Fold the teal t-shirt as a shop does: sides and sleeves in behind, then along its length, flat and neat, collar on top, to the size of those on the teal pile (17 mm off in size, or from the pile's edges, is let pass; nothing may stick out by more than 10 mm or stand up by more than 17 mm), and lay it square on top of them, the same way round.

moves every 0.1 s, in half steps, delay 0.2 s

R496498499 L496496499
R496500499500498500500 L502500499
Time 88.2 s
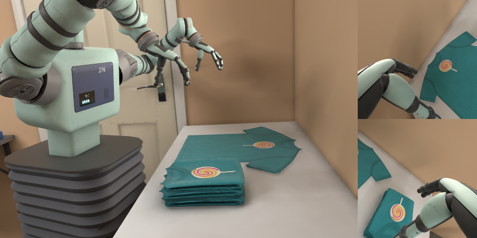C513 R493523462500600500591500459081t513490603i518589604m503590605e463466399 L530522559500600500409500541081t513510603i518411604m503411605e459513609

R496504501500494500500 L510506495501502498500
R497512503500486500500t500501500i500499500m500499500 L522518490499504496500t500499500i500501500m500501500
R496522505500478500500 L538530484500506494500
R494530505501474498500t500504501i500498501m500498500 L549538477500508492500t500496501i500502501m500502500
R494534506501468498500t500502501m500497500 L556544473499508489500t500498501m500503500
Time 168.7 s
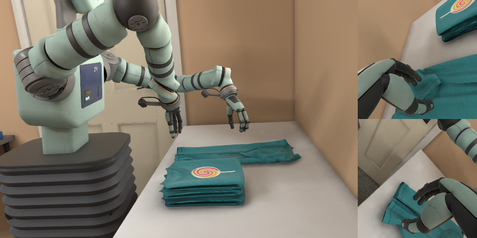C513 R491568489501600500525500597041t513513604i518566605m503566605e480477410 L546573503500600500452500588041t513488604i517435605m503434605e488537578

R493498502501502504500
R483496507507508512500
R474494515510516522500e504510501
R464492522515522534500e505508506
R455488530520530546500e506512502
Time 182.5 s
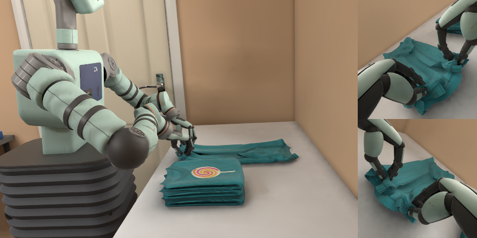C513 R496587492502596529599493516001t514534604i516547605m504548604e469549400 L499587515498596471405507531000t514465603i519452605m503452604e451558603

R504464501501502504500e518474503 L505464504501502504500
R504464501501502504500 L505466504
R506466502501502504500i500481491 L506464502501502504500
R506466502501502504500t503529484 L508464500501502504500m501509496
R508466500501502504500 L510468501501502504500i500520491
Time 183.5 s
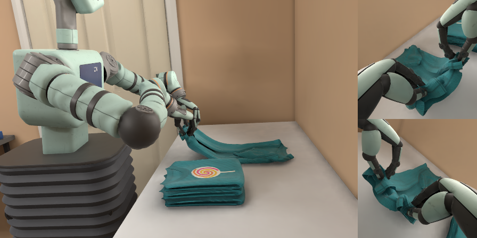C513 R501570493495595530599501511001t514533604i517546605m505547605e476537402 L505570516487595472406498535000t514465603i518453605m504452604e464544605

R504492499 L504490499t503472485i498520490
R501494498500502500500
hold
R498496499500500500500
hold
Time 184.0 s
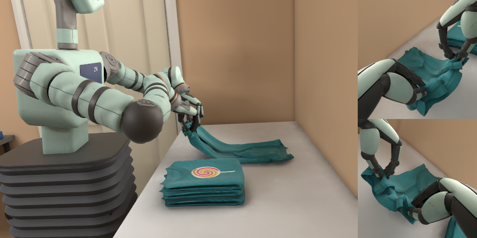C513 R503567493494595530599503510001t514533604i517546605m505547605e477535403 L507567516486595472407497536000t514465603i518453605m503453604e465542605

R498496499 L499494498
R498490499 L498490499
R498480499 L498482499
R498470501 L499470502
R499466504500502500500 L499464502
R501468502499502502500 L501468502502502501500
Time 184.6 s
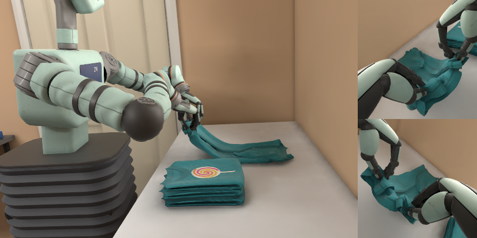C513 R503565493494595530599503510001t514533604i517546605m505547605e478533403 L507565516486595472407497536000t514465604i518453605m503453604e467540605

R508474502499502502500 L508474500501502502500
R521480500501502504500 L521480498500502506500
R534486498502502509500 L534488498502502509500
R544492494502502509500 L543492496502502507500
R546494493502502507500 L544494494502502507500
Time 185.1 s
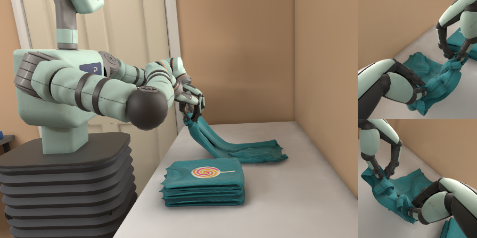C513 R506558494491595530599506508001t514533604i517546605m505547605e481528405 L511558517482595473408494538000t514465604i518453605m503453604e471535604

R542498494502502507500 L542496494502502507500
R537500495502502507500 L540500493500502506500
R537502495502502507500 L537504495500500506500
R538506493502502507500 L537504495502500507500
R538508493502502507500 L537506495502502507500
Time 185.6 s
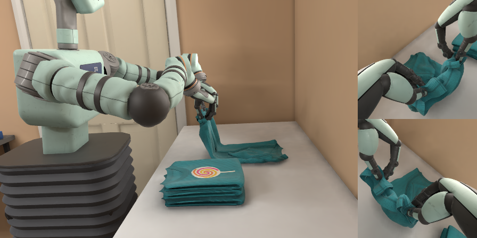C513 R519558492484593532599514507001t514533604i517546605m505547605e481527406 L523558515475593475409486539000t514465604i518453605m503453604e478533598

R538508493500502506500 L538508493502502507500
R535508494500500506500 L538510493502500507500
R535510494502500507500 L535510494500500506500
R533514493502502507500 L533512493500500506500e517510465
R533516493502502507500 L533516493502498507500e517510463
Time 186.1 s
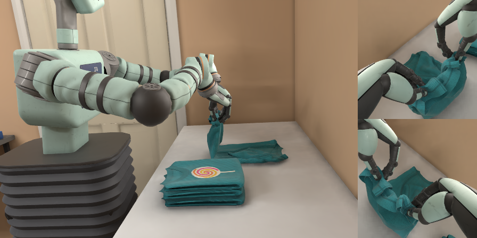C513 R529561491478592533597522506001t514533604i517546605m505547605e482528409 L534561514467592477411478540000t514465604i518453605m503453604e483533590

R533518493502500507500 L533518493502498507500
R531520493502500507500 L531518493502500507500
R531520493500500506500 L531520495502500507500
R531520493500500506500 L531522495502500507500
R529520494502500507500 L529520494500500506500
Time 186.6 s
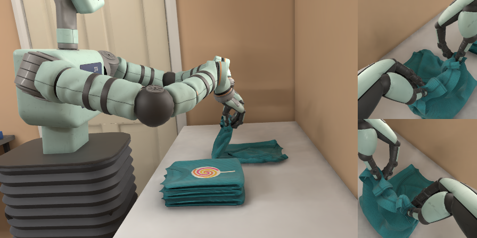C513 R539567489471589535595529506001t514533604i517546605m505547605e483530414 L543567512460589478413471540000t514466604i518453605m503453604e488535581

R527522494502500507500 L527522494501500504500
R526524495501500504500 L527524494503500505500
R525524495501502504500 L525524495503498505500
R521522494501502504500 L522520496501498504500
R516518494501500504500 L516518496501500502500
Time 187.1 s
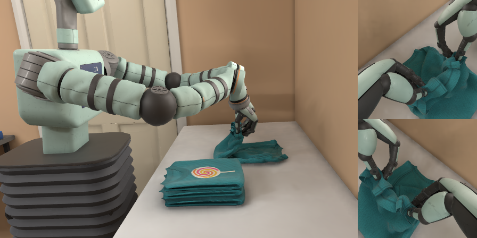C513 R548574488465586536593535507001t514533604i517546605m505547605e485531422 L552574511454586479415464539000t514466604i518453605m503453604e492535570

R509510497 L509512497
R502504499 L505504497500500500500
R500500500
R498498499
hold
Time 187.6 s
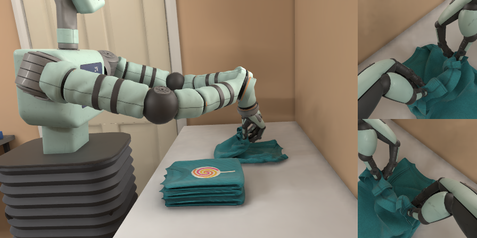C513 R551578487462585537592538507001t514533604i517546605m505547605e485532426 L556578510452585479416462539000t514466604i518453605m503453604e493534565

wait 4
L496496501
hold
L496496499
hold
hold
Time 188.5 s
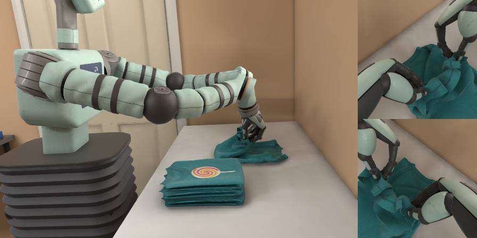C513 R551578487462585536592538507001t514533604i517546605m505547605e485532426 L556578510452585479416462539000t514466604i518453605m503453604e493534565

R499498498 L498496499
R501498498 L501498498501500498500
R505500497499500496500 L507502498501500496500
R509502497498500493500 L511504497499500496500
R514504496498500493500 L512506495500500494500
R514506494500500494500 L514508496500500492500
R514506494500502492500 L516510496498500491500
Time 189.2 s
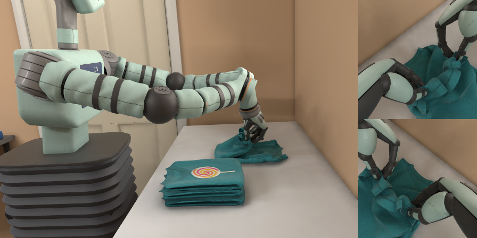C513 R554579486465587536593535506001t514533604i517546605m505547605e485532427 L558579510454586479415464539000t514466604i518453605m503453604e493534563

R514508496498502491500 L516512496498500493500
R514510496 L516512496499500496500
R516510496 L514512496
R514510496 L511512497
R509508498 L509510498
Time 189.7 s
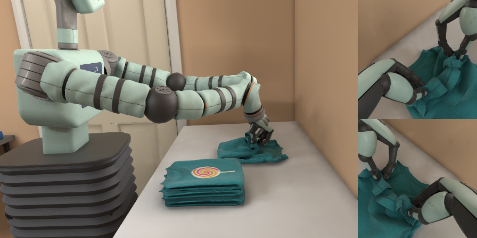C513 R559583485470588535595530506001t514533604i517546605m505547605e485532431 L564584509459588478413469540000t514466604i518453605m503453604e494534557

R503506497i500481490 L505506497
R501502496 L499502498
R499500498 L496498499
hold
L496496501
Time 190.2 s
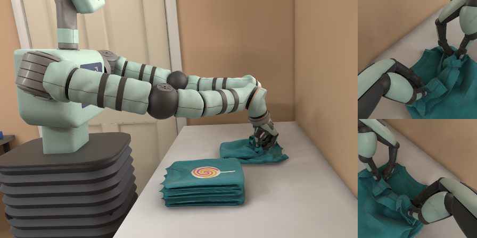C513 R562585485470588535595530506001t514533604i516546605m505547605e486531436 L566587508459589478413469539000t514466604i518453605m503453604e495532551

hold
hold
hold
hold
R494494498 L492496500
R492494498
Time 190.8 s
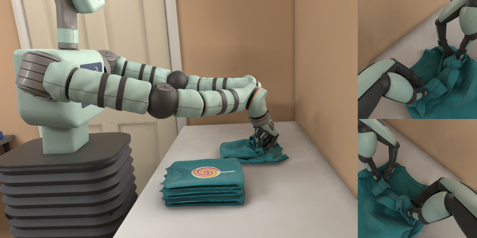C513 R562586485470589535595530505001t514533604i516546605m505547605e486531436 L566587508459589478413470539000t514466604i518453605m503453604e495532551

hold
L494494500
hold
hold
R494494498500500494500t503528485i500482491 L494494500498500493500t503473486i498519491m501509496
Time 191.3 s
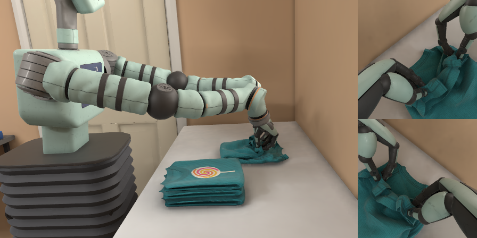C513 R562585485470589535595530505001t514533604i516546605m505547605e486531435 L566587508459589478413470539000t514466604i518453605m503453604e495532552

R492492498499498489500t501518492i501489495m499495497 L491492502497500489500t501483492i499512495m501505498
R492492500497498489500t500500499i501503500m499504500 L491494503497500489500t499502499i499498499m500496500
R492494500497500489500t499496501i500504501m499503501 L491494502497500489500t499505501i499497500m500498501
R492496500499500489500t498489501i499510501m500509501 L492494500498500491500t498511500i499491500m500492500
R492494500500500492500t498492501i500505500m500504500 L494494500498500493500t499509501i500494501m500497501
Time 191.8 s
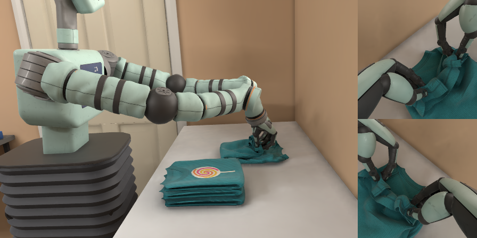C513 R561585485477591533597522506005t514532604i518549605m504549605e485533429 L565586508467591477411478540004t514468604i518452605m503450605e493537560

R494494500500500494500t499491500i500507500m500507500 L494494500498500493500t499510500i500492500m500493500
R494496500500500494500t500499500i500501500m500501500 L494496500498500493500t500503500i500498500m500498500
R494496500500500494500t500495500i500505500m500505500 L494496500498500493500t500506500i500494500m500493500
R492496498498500493500t500498500i500502500m500502500 L492494500498500493500t500502500i500498500m500498500
R492494500498500493500t500493500i500507500m500507500 L492496500500500494500t500507500i500493500m500493500
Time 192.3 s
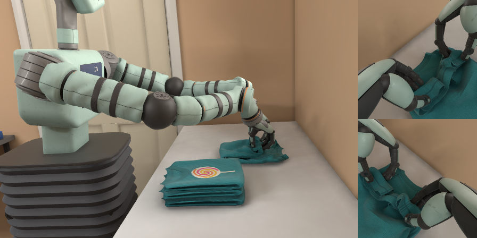C513 R560585485484593533599515506021t512523605i518556605m503556606e484535425 L565586508473593475410485540023t512478604i517443605m503443605e491540565

R494494500500500494500t500498500i500501500m500501500 L494496500500500494500t500502500i500498500m500498500
R494496500500500494500t500494500i500506500m500506500 L494496500498500493500t500506500i500494500m500494500
R492498500498500493500t500498500i500501500m500501500 L494496500498500493500t500502500i500498500m500498500
R492496500500500494500t500493500i500507500m500507500 L494496500500500494500t500506500i500494500m500494500
R494496500500500494500 L492496500500500494500
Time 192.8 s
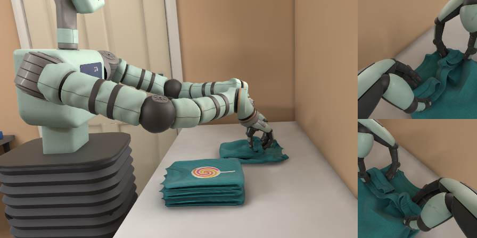C513 R559584485490594531599509505034t512516605i518563605m503563606e483536422 L564586508479594474409491540036t512485604i518436605m503436605e489542568

L494496500
R496496499
hold
hold
hold
hold
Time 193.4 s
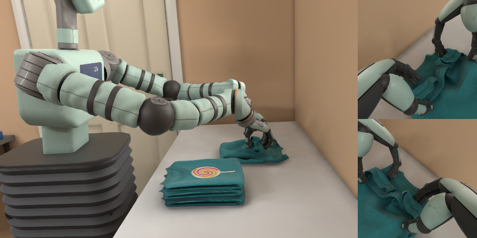C513 R559584485492595531600506505044t512511605i518568605m503568606e482537421 L563586509482595474409493540044t512489604i518432605m503432605e488543570

R498496499 L498496499
R500496500 L501496498
hold
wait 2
R496496499499500496500 L494498500499500496500
R496496499498500491500 L491498502498500491500
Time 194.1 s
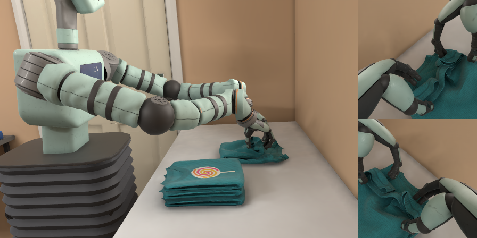C513 R559584485492595531600506505044t512511605i518568605m503568606e482537421 L564586508482595474409494540044t512489604i518432605m503432605e488542569

R494498500498500487500 L491500502498500487500
R494498500497500482500i500499500 L489502501497500482500t501500500i500501500m500501500
R494498500497500476500 L491502502495500475500
R496498499495500474500 L494502500494500473500
R501500498495500475500 L498502499495500475500
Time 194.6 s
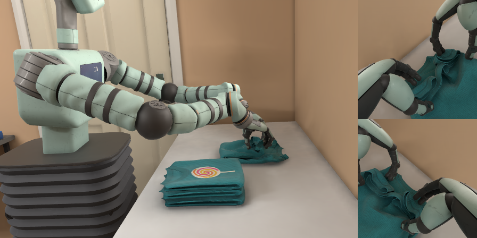C513 R559584485506596529600492505044t512511605i518567605m503568606e480540418 L563587509496596471409508540044t513489604i518433605m503433605e483547575

R505500497496500478500e496510499 L504500499498500479500
R509500498498500487500m500499500 L509498497498500487500
R511498497500500494500 L512498495498500493500
R511498497499500496500 L514498496499500496500
R511498497499500496500 L514496496499500496500
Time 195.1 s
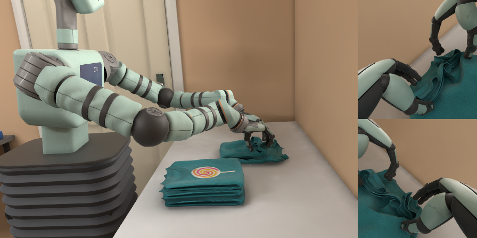C513 R562585485522594526597476506044t512511605i518567605m503567606e479543417 L565587508511594468411524540044t513489604i518433605m503433605e480551576

R511496497499500496500 L513494498499500496500
R509496497499500496500 L515496498499500496500
R511496497 L515496498
R512496495 L514496496
R512496495 L514496496
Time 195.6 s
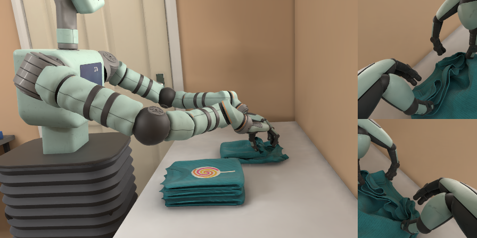C513 R566585484525594525596473506044t512511605i518567605m503567606e480542419 L570587508514593467412527540044t513489604i518433605m503433605e482550573

R512496495 L513496498
R511496497 L513494498
R511496497 L514494496
R509496497 L511496497
R509494497 L509496498
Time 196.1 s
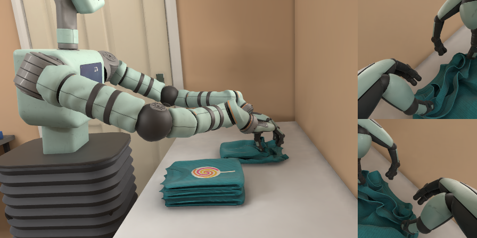C513 R570585483525594525596473506044t512511605i518567605m503567606e481540421 L575587507514593467412527540044t513489604i518433605m503433605e485548569

R505494497 L505496497
R501496498 L502496499
hold
R498496499
hold
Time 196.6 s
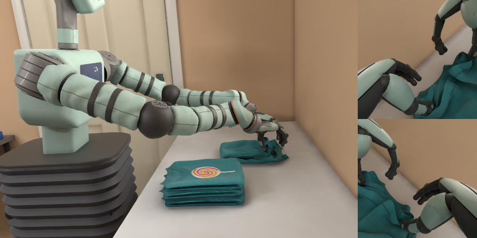C513 R572585482525594525596473506044t512511605i518567605m503567606e481539422 L577587507514593467412527540044t513489604i518433605m503433605e486547567

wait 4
R501496498 L499496498
R503496497501500498500 L501496498
R507496496 L507496498501500498500
R514496496 L512496495
R518496497501500498500 L514496494501500498500
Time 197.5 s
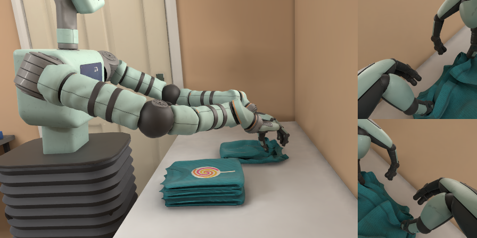C513 R573585482525593525596472506044t512511605i518567605m503567606e482539423 L578587507515593467413528540044t513489604i518433605m503433605e487546566

R520496498 L516496494501500496500
R520496496499500496500 L521494494499500496500
R520496496499500496500 L523496494499500496500
R518494497499500496500 L519494491499500496500
R516492496499500496500 L515492492499498496500
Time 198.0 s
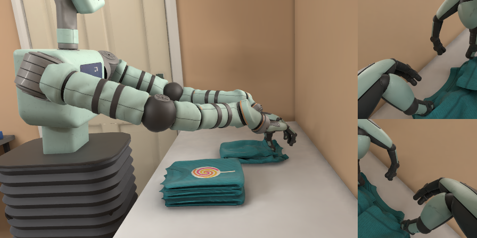C513 R580585481527593525595470506044t512511605i518567605m503567606e484536429 L584587505517593467413530540044t513489604i518433605m503433605e490543558

R511488499499500496500 L512486495501498496500
R506480500499500496500 L507480496501500496500
R502476501 L501474498
R498474499501502498500 L497468497499500498500
R496472499 L496468499
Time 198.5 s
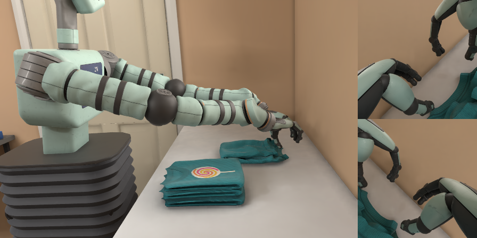C513 R584582481530592524594467507044t512511605i518567605m503567606e485534433 L588584504520592467414533540044t513489604i518433605m503433605e492540553

R494474498500500500500 L494472500
R492476498 L489472501502500501500
R492474500 L487472500
R489476501 L487474500499500502500
R487480500499500502500 L487476502
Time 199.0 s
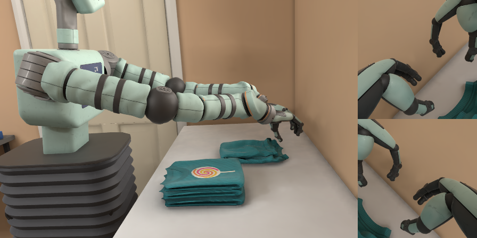C513 R583575481531592524594467506044t512511605i518567605m503567606e485532430 L588577504520592467414533540044t513489604i518433605m503433605e492539557

R489484501 L487482500
R492488500 L490490499
L494494500
hold
hold
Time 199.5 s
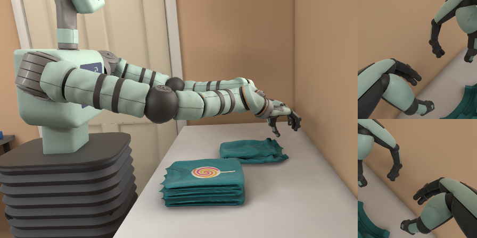C513 R582572481530592524594468506044t512511605i518567605m503567606e485531427 L586574504519592467414532540044t513489604i518433605m503433605e492539561

R489496501t500501500e501494496 L489494501t500499500
R479494502m500499500 L478492504500498500500e495502524
R463494505498500501500t501505500i500496500m500498500 L462492507502496501500t500494500i500504500m500502500
R450494506494500500500t500502500i500498500m500498500 L447492511502496499500t500498500i500502500m500503500
R439494509494500500500t501506499i500496499m500497499 L436492512501494498500t500494500i500504500
R433494509493502502500t501513498i500491499m500494499 L431494513500494500500t501486498i500509499m500506499
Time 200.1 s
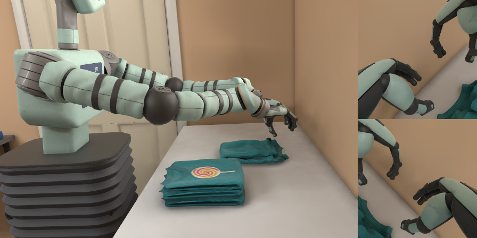C513 R577572482530593523595468506040t513513605i518565606m503566606e484533421 L581573505520593468413532538040t513486604i518435605m503434605e488542570

R431496508493502502500t500502500i500498500m500499500 L429496514502494501500t500498500i500502500m500501500
R430496510493500502500t500506499i500495499m500497499 L427496513502494501500t500493499i500506499m500504499
R430498510494500500500t499495501i500503500m500501500e489514480 L429496514502494501500t499506501i500497500m500499500
R432500511496500501500 L429500514m501500500
R433508509i500503501m500501501 L431506513m500499501
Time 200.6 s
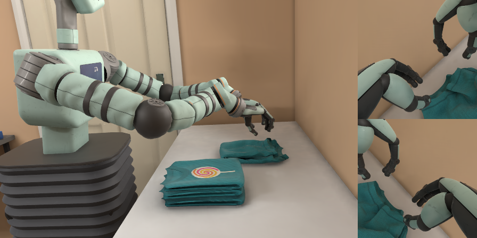C513 R559571485529594516595469507027t513521604i518559605m503561605e480538414 L562572510523593471411532533026t513478604i518441605m503439605e478550583

R433512509 L431510513500500500500
R433520509 L431516513
R433524509e481528494 L434520511
R439524509 L441522509
R450524508 L449520510
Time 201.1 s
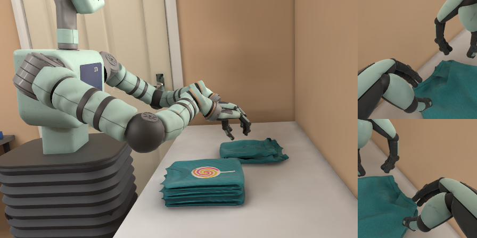C513 R540576487529594515595469508033t512517605i518562605m503562605e474546410 L543576514524593471411533532033t512483604i518438605m503438606e466556592

R463518505 L462514507
R477510501 L476508503
R489504501 L489504501
hold
hold
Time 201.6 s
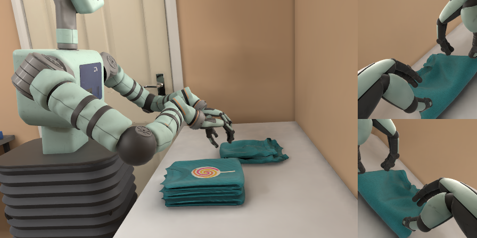C513 R530581489529595515595470508033t512517605i518562605m503562605e471552410 L533580516524593471411533532033t512483604i518438605m503438606e459559596

R499496498
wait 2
R498500499 L499500498
R498504499499500502500 L499504498
R499510498 L499510498501500502500
R499516498499500504500 L499516498501500504500
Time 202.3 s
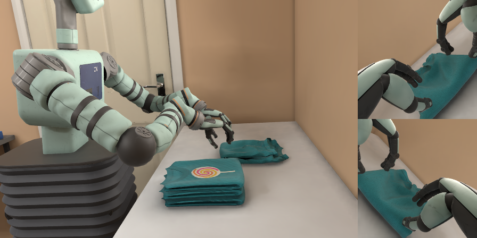C513 R530581489529595515595470508033t512517605i518562605m503562605e471552410 L533581516523593471411532532033t512483604i518438605m503438606e459559595

R499520498500500506500 L499522498501500504500
R498522499 L501524498501500504500
R498526499501500504500e499502502 L501524498501500504500
R498526499e501500502 L499526498
R499522498 L497524497499500502500
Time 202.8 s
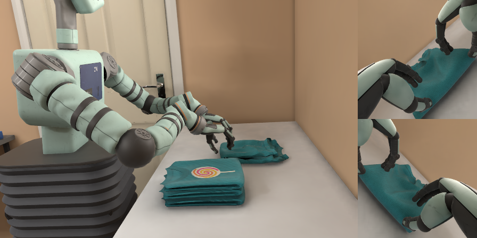C513 R530587489525596515596474508033t512517605i518562605m503562605e470553410 L534587515520594472410528532033t512483604i518438605m503438606e459561594

R496518499 L498518499
R498512499 L498510499
R498506499 L498506499
R498502499 L498502499
hold
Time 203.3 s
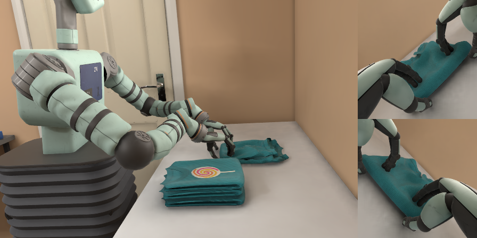C513 R530593489524596515596475508033t512517605i518562605m503562605e469554411 L533593515518594472409527532033t512483604i518438605m503438606e458563593

hold
Lm500500499
hold
R498496499499500502500
R498498499501500504500 L500498500501500504500
R500500500501500504500t500502500i500499500m500499500 Lt500498500i500502500m500502500
Rt501507499i500496499m500497499 L501498498t501493499m500501500
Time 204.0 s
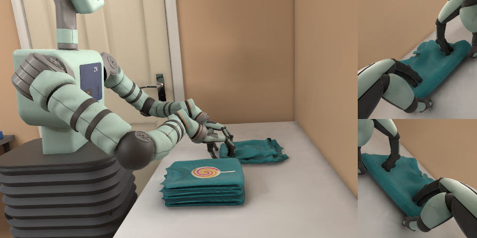C513 R530594489522596515597476508033t512517605i518562605m503562605e469554411 L534594515517594472409526532033t512484604i518438605m503438605e458562593

R502498499501500498500t500504500i500497500m500496500 L502498499501498498500t501485497i500508499m500504499
R502498499499500496500t501507498i500495499m500497499 L502498499499498496500t500500501i500499500m500500501
R501498498500500494500t501517495i500489497m500494498 L501498498500500494500t500500501i500503501m500504501
R500498500500500494500t503527489i499482494m500491497 L501496498500500492500
R502498501498500491500t503525489i499483494m500491497 L501496498498500491500t501489497i500508499m500503499
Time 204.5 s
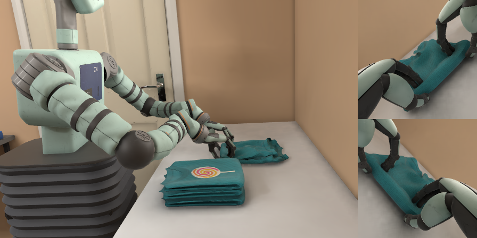C513 R531594489524596515596475508019t513526603i518555604m503558604e469554411 L534594515519594472409528532025t513478605i518441605m503440605e458563592

R502498501498500491500t502518492i499487495m500492498 L501498498498500491500t502475491i500516495m500507497
R502498499499500489500t502516493i500486495m500493498 L502498499498500491500t503469486i499520492m500510496
R501498498499500489500t502517492 L503498497499500489500t503477489
R501498498499500489500t502518492i500484494m501492498 L501498498500500487500t502480490m500507498
R502498499499500489500t502519491i499483494m501491498 L501498498499500489500t503480490i500516493
